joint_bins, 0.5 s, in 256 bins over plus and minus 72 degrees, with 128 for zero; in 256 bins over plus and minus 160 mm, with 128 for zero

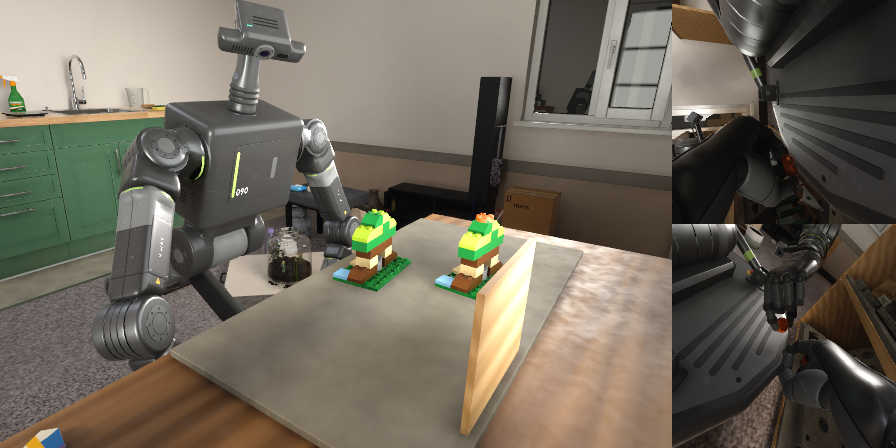R joints 53 33 -122 74 34 10 1, 243 -120 286, -4 9 -100, 5 99 9, 0, tips 33 78 94, 28 109 122, 5 41 64, -10 37 59, -22 38 55. L joints 22 28 -86 72 -9 10 -40, 207 9 291, 56 -39 -73, 57 82 0, 15, tips 15 -26 124, 15 -68 125, 6 -45 63, -10 -43 56, -22 -42 51. Torso joints 112. Base. Camera 880 -691 1117, -57 76 -31, 80 60 1

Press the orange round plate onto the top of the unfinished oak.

122 126 130 123 110 130 149 0 128 128 128 129 128 128 128 128 128 128 128 128 128 128 128 124 126 129 124 117 131 141 0 128 128 128 128 128 128 128 128 128 128 128 128 128 128 128 165 128 128 128
